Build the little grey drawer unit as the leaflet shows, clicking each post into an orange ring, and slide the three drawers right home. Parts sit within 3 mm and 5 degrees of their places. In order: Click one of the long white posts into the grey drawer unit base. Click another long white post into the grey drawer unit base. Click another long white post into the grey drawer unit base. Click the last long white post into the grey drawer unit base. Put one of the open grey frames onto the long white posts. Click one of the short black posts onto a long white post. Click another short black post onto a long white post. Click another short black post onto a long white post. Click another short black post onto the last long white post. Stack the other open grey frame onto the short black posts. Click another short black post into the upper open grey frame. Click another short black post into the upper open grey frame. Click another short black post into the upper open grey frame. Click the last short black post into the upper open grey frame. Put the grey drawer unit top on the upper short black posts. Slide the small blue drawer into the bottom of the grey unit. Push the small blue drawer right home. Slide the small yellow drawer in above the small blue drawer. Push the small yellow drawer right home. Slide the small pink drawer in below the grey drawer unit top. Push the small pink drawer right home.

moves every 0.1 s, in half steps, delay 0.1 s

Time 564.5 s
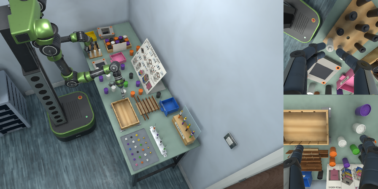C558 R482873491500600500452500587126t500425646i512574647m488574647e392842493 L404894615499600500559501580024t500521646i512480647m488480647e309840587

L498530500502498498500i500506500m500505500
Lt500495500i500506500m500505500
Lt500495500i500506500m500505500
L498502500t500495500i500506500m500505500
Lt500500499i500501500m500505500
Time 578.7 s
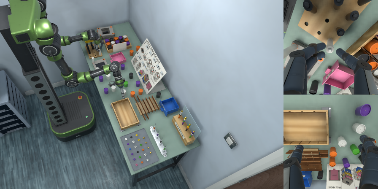C558 R482873491500600500452500587126t500425646i512574647m488574647e392842493 L426896624499600500559501581024t500521646i512480646m488480647e331843591

L498516500502500498500t500495500i500505500m500505500
Lt500494500i500505500m500505500
Lt500495500i500505500m500505500
Lt500499500i500499500m500502500
Lt500492497i500505498m500506498
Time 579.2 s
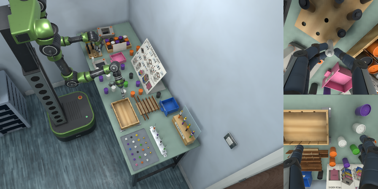C558 R482873491500600500452500587126t500425646i512574647m488574647e392842493 L426898624500600500559500581012t500515646i512485647m488486647e331843590

Lt500484492i500512495m500511495
Lt500479489i500517493m500516493
L498488500m500516493
L500464498i500517493m500517493
L509442482
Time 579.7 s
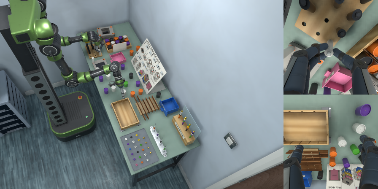C558 R482873491500600500452500587126t500425646i512574647m488574647e392842493 L425898624500600500559500581009t500512644i512486646m488487646e331843590

L526426456t500482491
L543436427498502500500
L556462404
L553494409
L535522436
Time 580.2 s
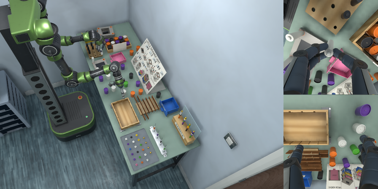C558 R482873491500600500452500587126t500425646i512574647m488574647e392842493 L433887612500600500560500580008t500512644i512486646m488487646e336843591

L517530465
L504524487
hold
hold
hold
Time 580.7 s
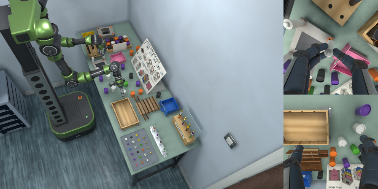C558 R482873491500600500452500587126t500425646i512574647m488574647e392842493 L437891606500600500560500580008t500512644i512486646m488487646e340843591

hold
L500506502495500505500
L500512502491500507500
L501518504491500507500
L500520502
L498522500
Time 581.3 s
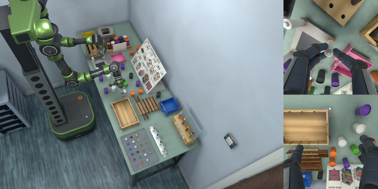C558 R482873491500600500452500587126t500425646i512574647m488574647e392842493 L437893606497600496559505580008t500512644i512486646m488487646e342843591

L498522500
L498524500
L498526500
L498526500t500483492m500518492
L496532501
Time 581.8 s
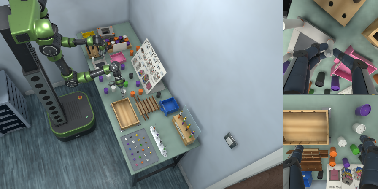C558 R482873491500600500452500587126t500425646i512574647m488574647e392842493 L437897606496600495559506580008t500512644i512486646m488487646e342843592

L494532501t500481491i500516494m500516493
hold
hold
hold
L498512498t500491497i500509498m500509498
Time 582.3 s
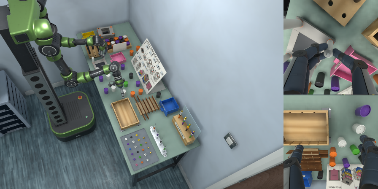C558 R482873491500600500452500587126t500425646i512574647m488574647e392842493 L437897606497600495560506580008t500511643i512485646m488486646e343843592

L498500500t500501500i500501500m500501500
L498498500t500502500i500499500m500499500
Lt500502500i500498500m500498500
Lt500503500i500497500m500497500
L498498498t500508501i500494500m500494500
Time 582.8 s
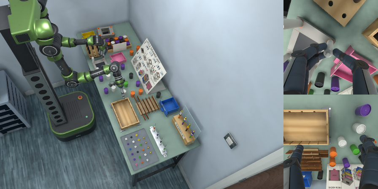C558 R482873491500600500452500587126t500425646i512574647m488574647e392843493 L437897606496600495559507580012t500513643i512483646m488485646e343843592

Lt500509501i500493500m500493500
L498494500t500507501
L498476500t500512501i500489500m500489500
L499456506500498500500t500519501i500483500m500483500
L497442535500492500500t500525501i500477501m500477501
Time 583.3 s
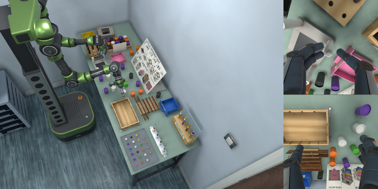C558 R482873491500600500452500587126t500425646i512574647m488574647e392842493 L437896606496600495559506580032t500524645i512474646m488475646e343843592

L495444572500484500500t500527500i500474500m500474500
L494460604502472500500t500527500i500473500m500473500
L493478625502462500500t500527499i500477500m500472499
L490494635504458499500t500525496i500474495m500473495
L491500639504458499500t500518495
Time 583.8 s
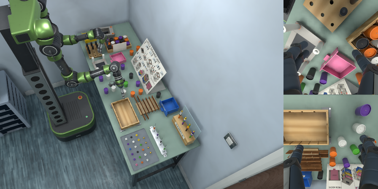C558 R482873491500600500452500587126t500425646i512574647m488574647e392842493 L437887618497600495551506586102t500560646i512440647m488441647e346843593

L491504639504460499500i500490496
L493502641504460499500
L491504639504460499500t500501500
L491504639504460499500
L491504639504460499500
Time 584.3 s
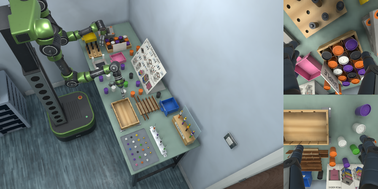C558 R482873491500600500452500587126t500425646i512574647m488574647e392842493 L436887646498600496524505597126t500582641i512420643m488419643e354841600

L493502639504460499500
L493502639504458499500
L493504639504458499500
L492508637504458501500
L491512629504460501500
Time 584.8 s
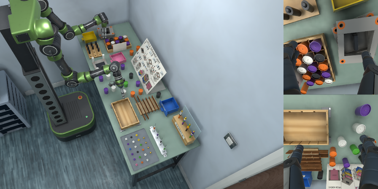C558 R482873492500600500452500587126t500425646i512574647m488574647e392842493 L434889678500600497492503600126t500582642i512419643m488419642e365836613

L492520596504472499500
L493526562
L496522529
hold
hold
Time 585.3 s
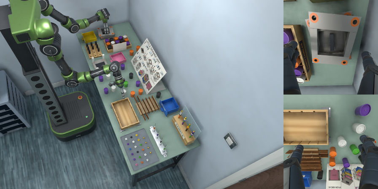C558 R482873492500600500452500587126t500425646i512574647m488574647e392842493 L433893696500600498474501596126t500582642i512419643m488419642e372829624

hold
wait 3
L500498498
hold
hold
L498512498
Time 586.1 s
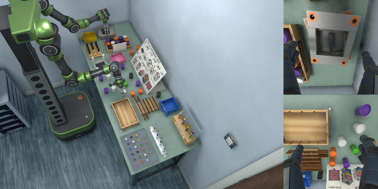C558 R482873492500600500452500587126t500425646i512574647m488574647e392842493 L433894697500600499474501596126t500582642i512419643m488419642e372829624

L498528498
L498540498
L498546498502500500500
L498546498
L497540496t500495503i500503502m500503502
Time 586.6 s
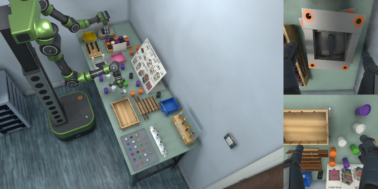C558 R482873492500600500452500587126t500425646i512574647m488574647e392842493 L433900697500600500473500596126t500582642i512419643m488419642e373828625

L498528498t500487504i500511504m500511504
L500516498t500487503
Lt500490501i500509502m500509502
Lt500492503i500509503m500509503
L498500498t500473506i500523506m500523506
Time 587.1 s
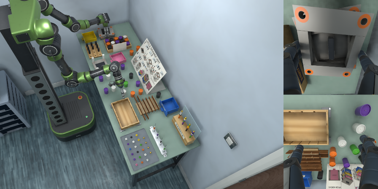C558 R482873492500600500452500587126t500425646i512574647m488574647e392842493 L433905697500600500474500596126t500572644i512427645m488427645e374827626

Lt500454505i500537506m500536506
Lt500448502i500541505m500541505
Lt500448502
L498490498
L498470498i500541505
L498452484500504500500
L498442460500514500500
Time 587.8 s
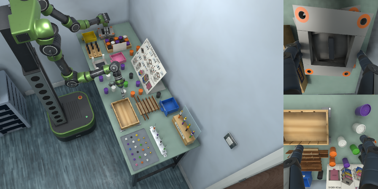C558 R482873492500600500452500587126t500425646i512574647m488574647e392842493 L433905697500600500474500596124t500570645i512429646m488429646e374828625

L496448434502530498500
L496458420505546495500
L493468412513560490500
L493474404516568485500
L493476398521570481500
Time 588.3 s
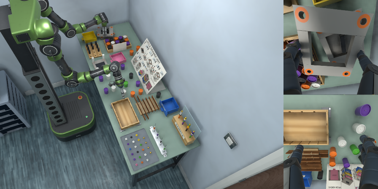C558 R482873492500600500452500587126t500425646i512574647m488574647e392842493 L433895687502600502491499600124t500570645i512429646m488429646e364836614

L492476392523572480500
L491478388527572480500
L492478384527572480500
L492478382529572479500
L492478384531572479500
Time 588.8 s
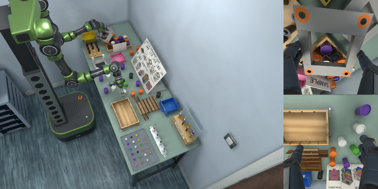C558 R482873491500600500452500587126t500425646i512574647m488574647e392842493 L433890663520597514544478587124t500570645i512429646m488429646e340843595

L492480384528566482500
L492478382520558487500
L493478378508546499500
L497478375496532511500
L499476373485520521500
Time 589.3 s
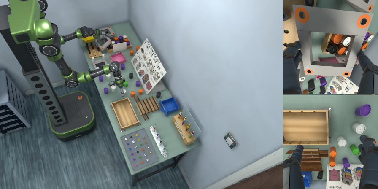C558 R482873491500600500452500587126t500425646i512574647m488574647e392842493 L432886639537591518573460555124t500570645i512429646m488429646e320842585

L499476373482514527500
L499476371482510529500
L498478369484510531500
L498480369487508532500
L498486369491508534500
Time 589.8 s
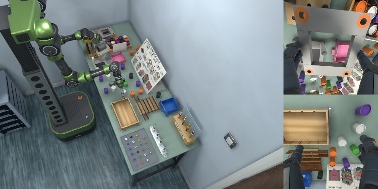C558 R482873492500600500452500587126t500425646i512574647m488574647e392842493 L432881613522597505585478548124t500570645i512429646m488429646e320842589

L499500375495508531500
L498520383496508527500
L498536407497504521500
L497546442498502512500
L496540472
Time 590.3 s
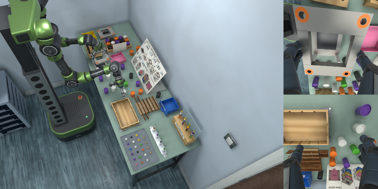C558 R482873491500600500452500587126t500425646i512574647m488574647e392842493 L432883588503600501590497543124t500570645i512429646m488429646e330843592

L497526490
hold
hold
hold
hold
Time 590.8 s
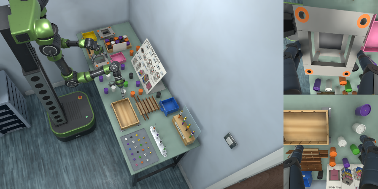C558 R482873491500600500452500587126t500425646i512574647m488574647e392842493 L431888585500600500590500543124t500570645i512429646m488429646e331843592

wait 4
L500500502
L501502504
L501506504
L500510502
L498514500
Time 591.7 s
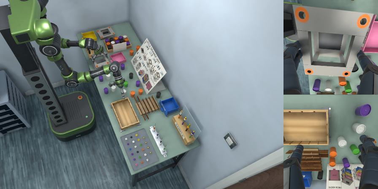C558 R482873491500600500452500587126t500425646i512574647m488574647e392842493 L432889585500600500590500543124t500570645i512429646m488429646e331843592

L498514500
L498514500
L496514501
hold
hold
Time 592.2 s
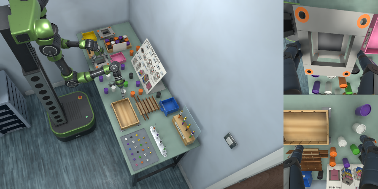C558 R482873491500600500452500587126t500425646i512574647m488574647e392842493 L432892585500600500590500543124t500570645i512429646m488429646e331843592

hold
L498500502t500474505i500520505m500520505
L498498502t500499500i500500501m500500501
Lt500501500i500499500m500499500
Lt500503500i500498500m500498500
Lt500503501i500498500m500498500
L496498501t500508498i500494498m500494498
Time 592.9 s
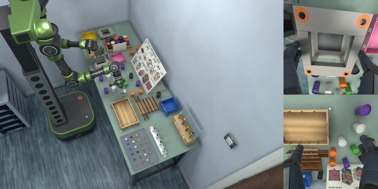C558 R482873491500600500452500587126t500425646i512574647m488574647e392842493 L432892585500600500590500543126t500573645i512425645m488425645e331843592

Lt500509496i500493496m500494496
Li500496497m500496497
Lt500503498
L498494500m500499500
L498478500
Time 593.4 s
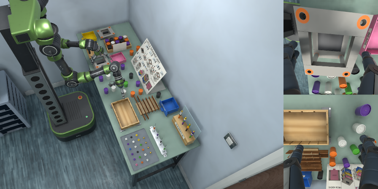C558 R482873491500600500452500587126t500425646i512574647m488574647e392842493 L432892585500600500590500543126t500582642i512419642m488419642e331843592

L497460507t500496503i500502502m500502502
L491450534500496500500t500488504i500510504m500511504
L484454567500492500500t500487504i500511504m500513504
L477474599500484500500t500489502i500510503m500511503
L473492617502478500500t500488500i500511501m500511501
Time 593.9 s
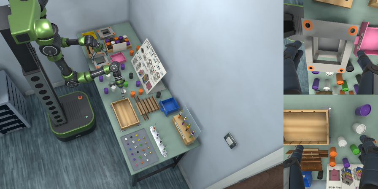C558 R482873491500600500452500587126t500425646i512574647m488574647e392842493 L431885590500600500589500545126t500572645i512427646m488427646e330843592

L471508626502474500500t500489499i500513500m500512500
L471516628502474500500t500489500i500512500m500511500
L471522628500474500500t500489500i500512500m500511500
L471526626502474500500t500488500i500512500m500511500
L472536620502476500500t500489500i500512500m500511500
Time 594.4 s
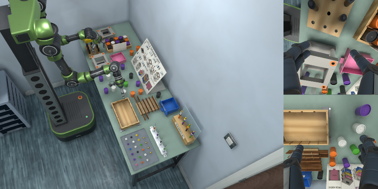C558 R482873491500600500452500587126t500425646i512574647m488574647e392842493 L425886617500600499580500561090t500553646i512446647m488446647e327843590

L474546607502480500500t500489500i500512500m500511500
L481550578t500488500i500512500m500512500
L489548544t500488500i500512500m500512500
L493534517t500488500i500512500m500512500
Lt500488500i500512500m500512500
